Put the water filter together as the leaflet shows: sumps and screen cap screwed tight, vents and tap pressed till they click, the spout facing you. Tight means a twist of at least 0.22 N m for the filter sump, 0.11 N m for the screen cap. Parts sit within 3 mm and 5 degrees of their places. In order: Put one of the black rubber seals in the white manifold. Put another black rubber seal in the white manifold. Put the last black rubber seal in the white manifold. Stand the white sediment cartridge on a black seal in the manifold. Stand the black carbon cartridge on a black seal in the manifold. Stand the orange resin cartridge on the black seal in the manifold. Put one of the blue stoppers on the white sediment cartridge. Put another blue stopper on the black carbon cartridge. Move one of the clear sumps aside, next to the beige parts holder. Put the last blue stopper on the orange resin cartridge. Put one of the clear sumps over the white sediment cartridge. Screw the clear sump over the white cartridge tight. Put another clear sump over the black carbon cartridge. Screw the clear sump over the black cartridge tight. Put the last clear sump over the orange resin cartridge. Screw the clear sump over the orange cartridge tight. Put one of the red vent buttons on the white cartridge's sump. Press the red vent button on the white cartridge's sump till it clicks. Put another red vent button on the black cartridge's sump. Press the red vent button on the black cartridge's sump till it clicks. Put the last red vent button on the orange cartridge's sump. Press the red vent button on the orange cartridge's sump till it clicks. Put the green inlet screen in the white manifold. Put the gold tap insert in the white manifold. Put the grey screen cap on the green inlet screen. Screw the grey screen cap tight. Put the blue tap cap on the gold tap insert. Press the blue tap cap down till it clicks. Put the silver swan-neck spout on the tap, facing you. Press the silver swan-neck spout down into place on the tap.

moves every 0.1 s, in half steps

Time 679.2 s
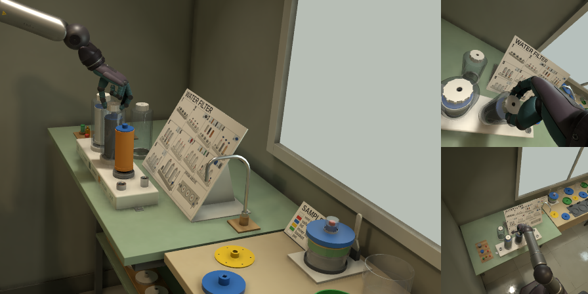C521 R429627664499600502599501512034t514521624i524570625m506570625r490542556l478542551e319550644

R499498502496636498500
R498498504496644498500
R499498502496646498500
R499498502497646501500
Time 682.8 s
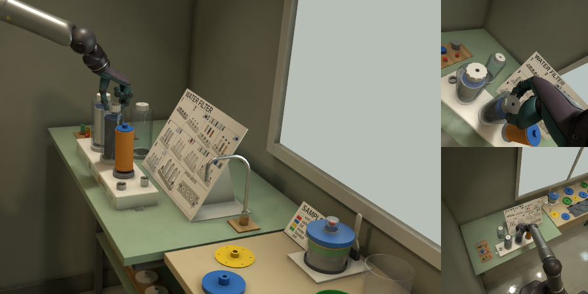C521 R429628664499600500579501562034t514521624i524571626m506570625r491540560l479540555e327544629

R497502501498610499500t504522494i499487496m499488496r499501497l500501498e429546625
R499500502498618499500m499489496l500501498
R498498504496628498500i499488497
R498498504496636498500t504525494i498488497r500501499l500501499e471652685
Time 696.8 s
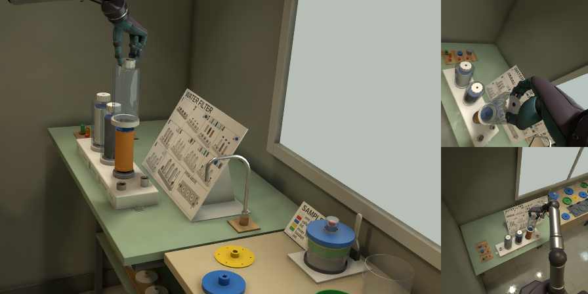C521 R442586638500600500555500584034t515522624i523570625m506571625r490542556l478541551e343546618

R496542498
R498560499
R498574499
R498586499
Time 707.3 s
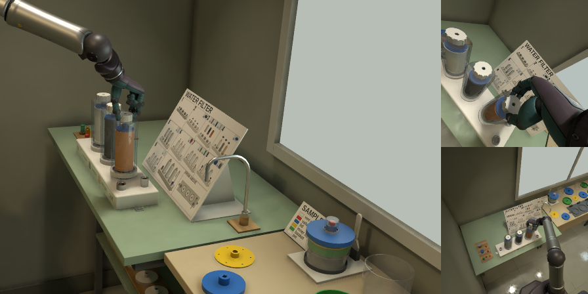C521 R442626639499600499575501566034t513521624i524570625m506569625r490541557l479541552e343546620

R496500498501614498500t505523494i498488497m500489496r499501499l500501499e426492557
R498500499501608498500
R497500501498608499500t505522494r500501499
R497500501498610499500t504523494r500502499
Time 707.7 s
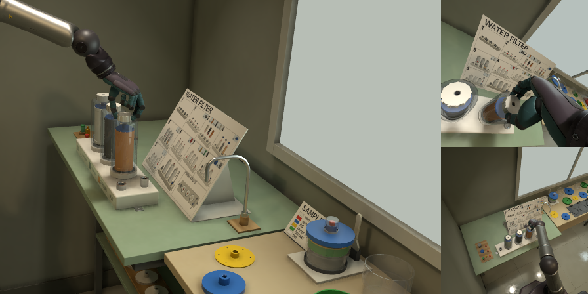C521 R442626638499600501600501506034t515521624i524571625m506569625r490542556l478542551e332546632

R499500502498620499500e474592678
R499498502498630499500
R499498502496638500500
R499498502496644500500t504525493i498487497
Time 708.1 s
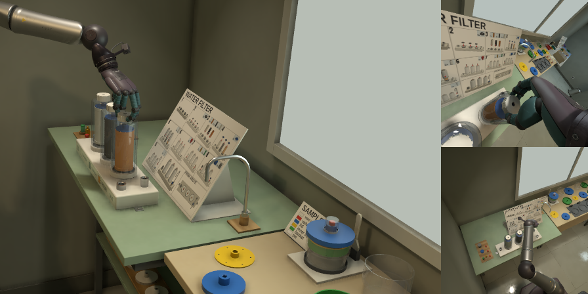C521 R441626638499600501576501435034t514521624i524570625m506569625r490543556l478542551e330564661

R501498503497646501500
R499500502498636499500t503517496i499491498m500492498
R500500500498592499500t501505499i500497499m500497499
R500498500497534501500t501498500i500501500m500501500
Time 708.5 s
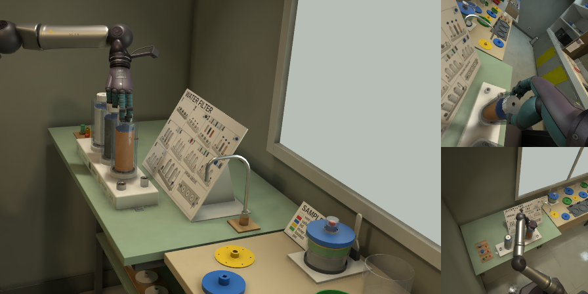C521 R441627638501600500516500401035t512520624i525571625m505570625r490543556l478542551e345583670

R500498500499460502500t502497500i500504500m500503500e469482504
R500498500502404501500t502495500i500506500m500505500
R498498499502370501500t502485500i500516500m501518499r500500503l500500503
R496498498500358500500t501488500i499513500r500499504l500499504
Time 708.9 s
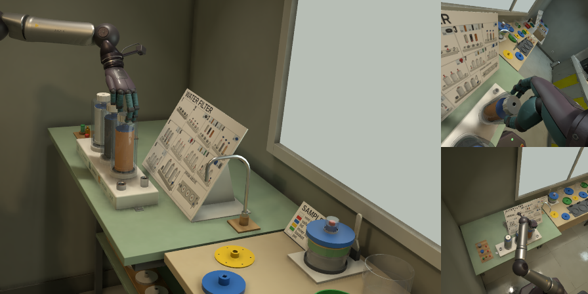C521 R442626639499600501564501423058t515510624i524583626m506583625r490543558l478542552e336575668

R497500496498358499500m501510500r500498507l501498506
R498502499499360497500r500499504l500498503
R498502499501370498500r500500503l500499502e502386324
R498498499502378496500m500499500r500500502l500500502
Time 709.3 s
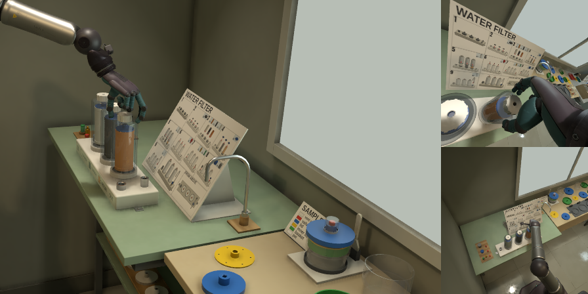C521 R441627639498600500599502486067t515506624i523587625m506588625r490541563l478540557e330551644

R498494499502386496500r500500502
R498490499502388496500
R499490502502388496500r500499501e556494421
R500492500504378497500r500499501l501499501e576514449
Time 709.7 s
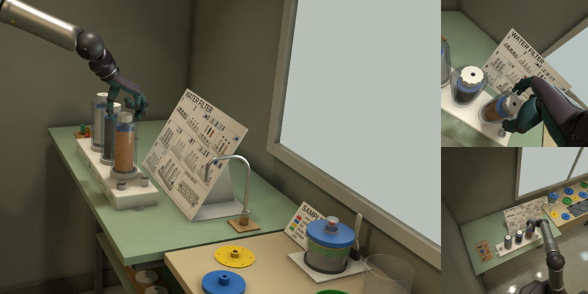C521 R441627639499600498582502558067t515506624i523587625m506588625r490541565l478540559e337545622

R500496500503366499500
R501496498504358500500
R501496498504354500500t500505500i500496500m500496500r500500501
R499498497504354502500t500513500i500488500m500488500
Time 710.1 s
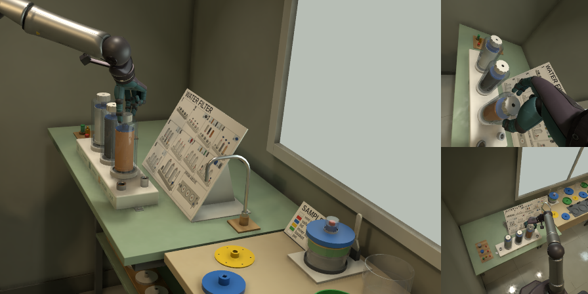C521 R442626639500600498522501598065t515507624i523586625m506587625r490540566l479539559e354551617

R497498496504358502500t500513500i500488500m500488500
R496500494504394502500t500511500i500488500m500488500
R498498495504446502500t500509500i500489500m500489500
R497498496501518503500t500496500i500495500m500495500e490492506
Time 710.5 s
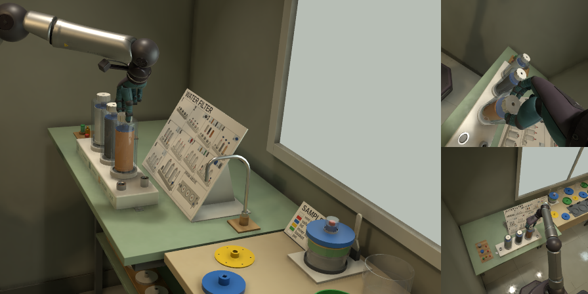C521 R442626639501600500458500591037t515520624i524572626m506572626r490540566l479539559e370562614

R496498498499580502500t499500500i500498500m500499500
R497500496500622500500t501512498i499495499m500496498r500500498l500500499
R497500496500640500500t502522495i499490497m499490496r500500497l500500497
R499498497500644500500t503522495i499488497m499490496l501500497
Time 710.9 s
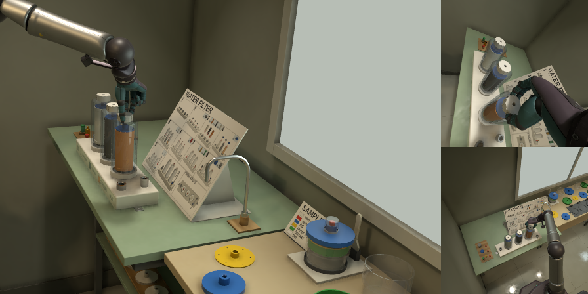C521 R442627639499600500526501597034t514521624i524571625m506570625r490540564l479539558e356552616

R498498499500644500500t504523494i498487496m500489496r500500497e382450529
R496498498499634497500r500500497l501501498
R496498498499622497500l500500498
R496498498499612497500r500500497l500500498
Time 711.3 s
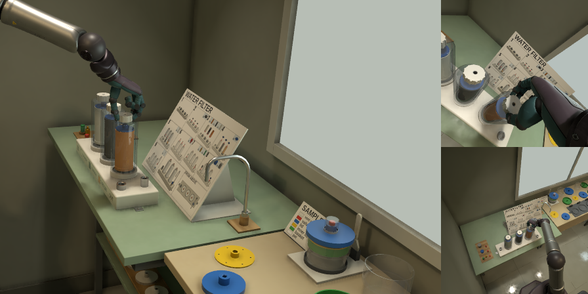C521 R442627639499600500587501549034t514522624i524571625m507570625r490540561l479539555e338545621

R498500499499608497500l500500498e444510588
R497500501498608499500r500501497l500501498
R497500501498612499500
R499498502498622499500e480596681
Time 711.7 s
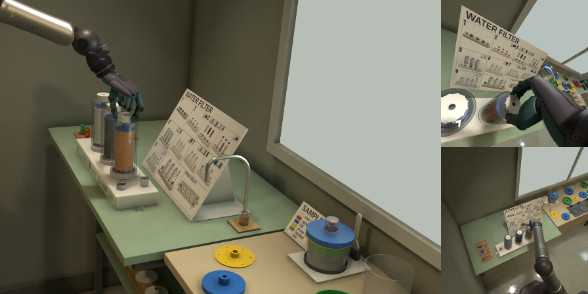C521 R442627638499600501600501494034t514522624i524571625m507570624r490541558l479540553e330549639

R499498502498632499500r499501498l500501498
R499496502496640498500
R499498502496644500500
R499498502497644501500m499490497r500502499l500501500
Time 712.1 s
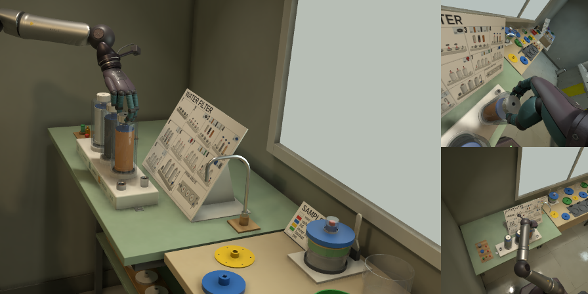C521 R441627638500600501556501417034t513521624i523570625m507570625r490542556l478541551e333571666

R500498500497626501500t503514497i499492498m499493498r500501500
R500498500497582501500t501502500i500499500m500499500r500499500l500499500
R500498500499520502500t501498500i500502500m501501500l500499500e523522503
R500498500499448502500t501496500i500504500m501503500
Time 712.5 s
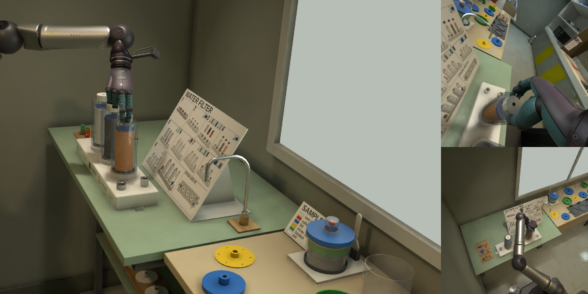C521 R442627639500600500519500402038t512519624i523572625m506572625r490541556l478541551e346583670

R499498502499394502500t502493500i500508500m501508500r500500502l501500501
R498498499500366500500t502486500i500515500m500517499r500500504l501498503
R496500498500358500500t502489500i500512500r500501505l501499505
R497502496500358500500m499508500r500499505
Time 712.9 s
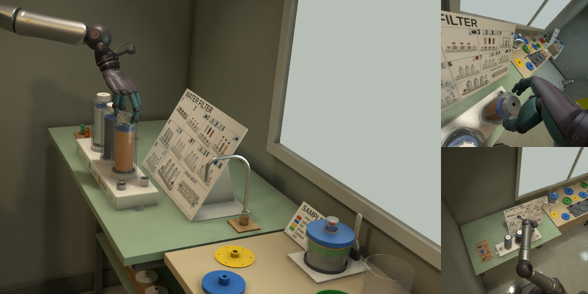C521 R442627639499600501575501434063t514508624i524585625m507586625r490541560l478539554e332567663

R498504499498362499500r500499505l500500502
R498500499499372497500m500499501l500500502e507396324
R498496499500380496500
R498492499502386496500r500500502l500500502
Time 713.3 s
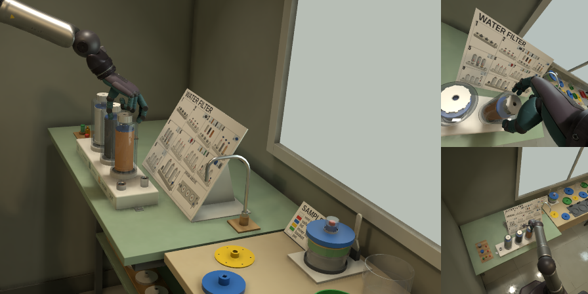C521 R441628639498600499599502515067t515506624i523587625m506588625r490540565l478540557e331547635

R498492499502388496500e547478394
R499492502502386496500l501500502e561498428
R499494502503376499500e579516451
R500496500503364499500
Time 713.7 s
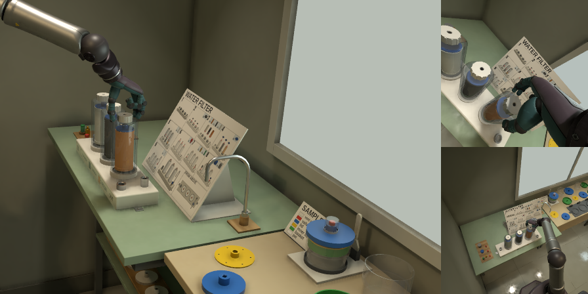C521 R441627639499600498566502575067t515506624i523587625m506587625r490540566l479539559e341546620

R501496498504356500500
R499498497504354500500t500508500i500493500m500494500
R497498496504354502500t500514500i500487500m500488500
R497498496504362502500t500513500i500487500m500488500e616586492
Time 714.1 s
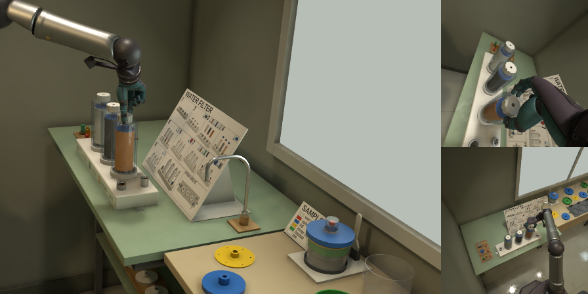C521 R442627639501600499486501599048t515515624i524578625m506579626r490540566l479539560e360555615

R498498495501402503500t500511500i500488500m500488500
Rt500509500i500495500m500495500
Rt500497500i500501500m500494500
Rt499502499i500497499m500497499
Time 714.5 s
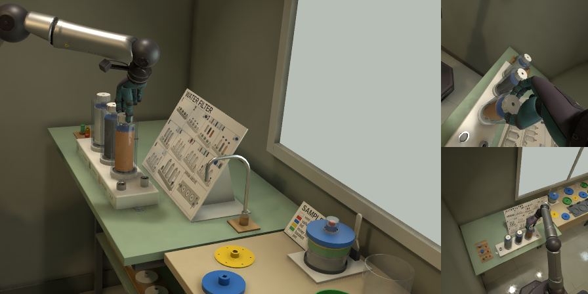C521 R442627639501600499456501590038t516520625i524573625m506572626r490540566l479539560e370563615

Rt500512497i499492498m500493497r500500497l500500498
Rt501521495i499488498m500489496
Ri499490498r500500497l501500497
R496498498502508501500t501518496r500500497
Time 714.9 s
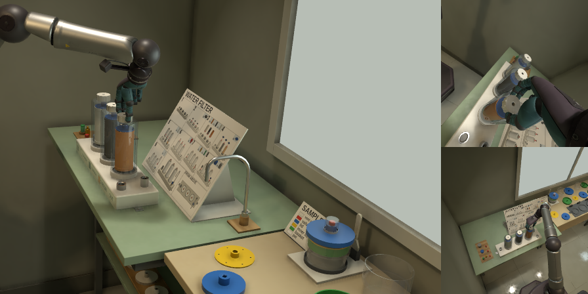C521 R442627639500600500456501590035t515521624i524571625m506571625r490540564l479540557e370563615

R498498499500546500500t501520495i499489497m500489496r500500497l501500498
R498500499500592500500t502522495r500500497l500500498
R498498499500626500500t503523495i498489498m499488496r500500497l500500498
R496500498501640498500t503523494l500500498
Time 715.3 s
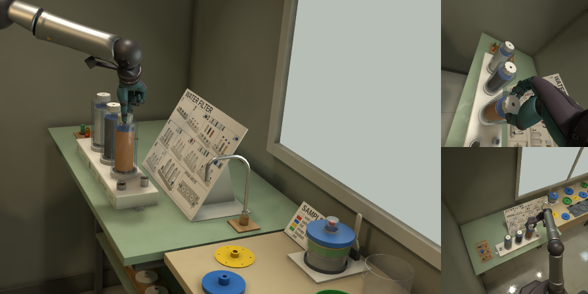C521 R442627639499600499508501600034t514521624i524570625m506570625r490540560l479540554e361555615

R498500499501644498500t504523494r500501497l500501498e379436526
R498500499499644497500i498489497l500501498
R498500499501632498500
R498500499499618497500
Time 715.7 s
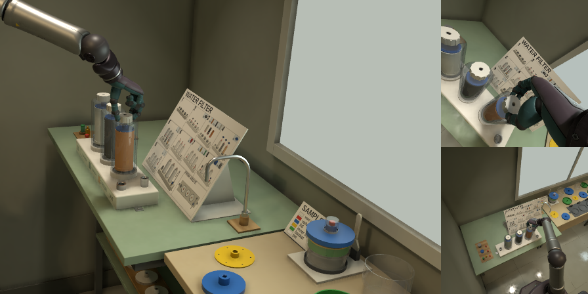C521 R442627639499600500579501561034t514521624i524570625m506570625r490541557l479541552e341546619

R498500499498608499500r500501499l500501499
R497502501498606499500e447512590
R497502501498606499500
R497502501498612499500r499501499e465562657
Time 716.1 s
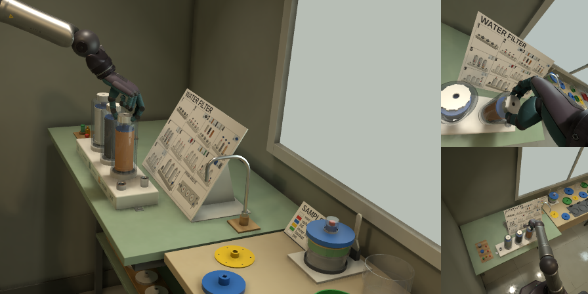C521 R441627638499600501600501501034t515522624i524571625m506570625r490542557l478542551e332546632

R499500502498622499500
R499500502496632498500
R499498502496640500500
R499500502496644500500
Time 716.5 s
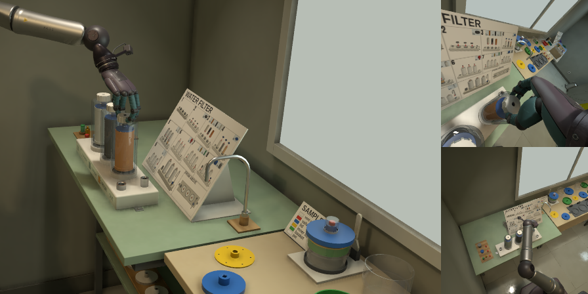C521 R441627638500600501571501430034t514522624i524570625m505570625r490542556l478542551e331564661

R500500500497644501500
R500500500497622501500t503513497i499494499m500494498
R500500500497576501500t501501500i500499500m500499500
R500500500499512502500t501498500i500502500m500502500e516518504
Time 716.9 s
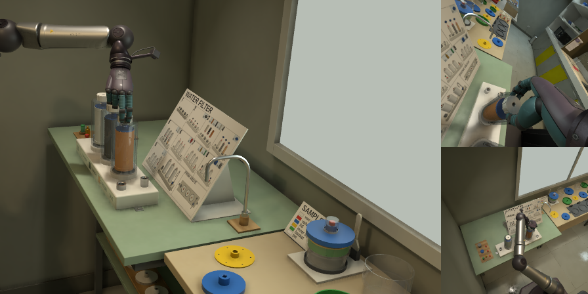C521 R442627639501600500515500401036t513520624i524571625m505571625r490542556l478542551e345582669

R500500500499442502500t501496500i500504500m500504500
R499498502499390502500t502492500i500510500m500510500r500499502l500499501
R496498498500364500500t501486500i500514500m501517499r500499504l501498503
R496500498500358500500t501489500m501512500l501498506
